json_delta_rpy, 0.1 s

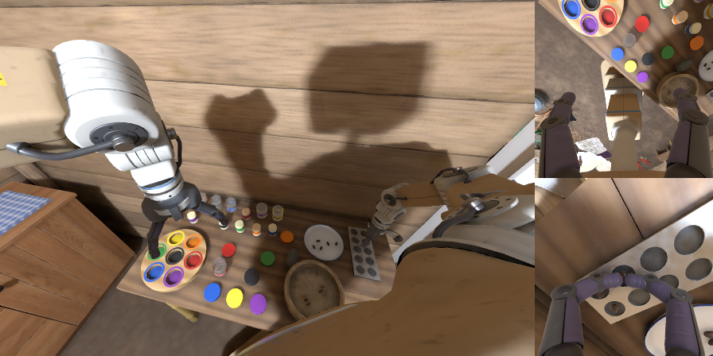R 189 -620 11, 0 0 -100, -20 98 0, 2, tips 0 -10 130, 0 9 131. L 347 -16 390, 0 0 -100, 0 -100 0, 126, tips 0 75 146, 0 -74 147. Base. Head -32 42. Camera 86 -49 746, 63 -39 -67, -53 -85 0

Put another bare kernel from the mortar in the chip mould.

{"right": {"grip": 0.01, "thumb": {"thumb_x": 0.0, "thumb_y": -2.0, "thumb_z": 1.0}, "index": {"index_x": 0.0, "index_y": 3.0, "index_z": 1.0}}}
